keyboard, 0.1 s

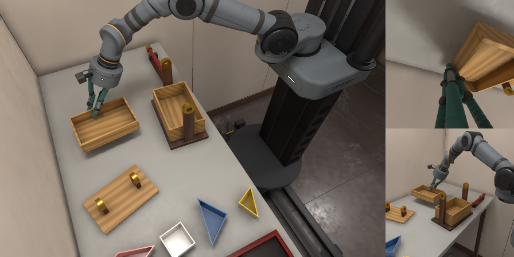R -345 757 627, -42 88 -24, 91 42 -5, 12. Base. Camera 838, 0 81 59, 100 -1 0

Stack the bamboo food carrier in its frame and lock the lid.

> d8 r22 s1 q3 x12
